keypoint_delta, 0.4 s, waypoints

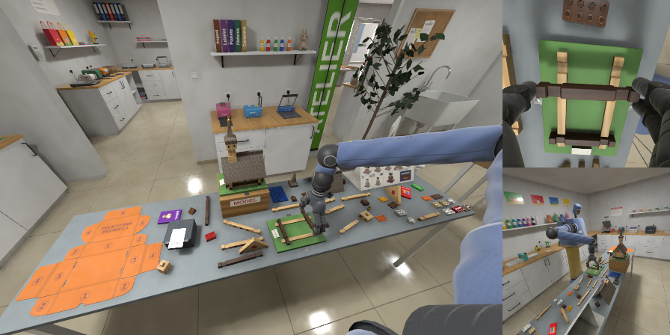R 281 698 499, 0 100 -1, 25 -1 -97, 124, tips 0 -75 177, 15 69 179, -15 76 178. Base. Camera 779, 0 61 79, 100 0 0

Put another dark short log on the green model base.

R520518504509501486495501513t500510501i500498500m500486502 B500500500
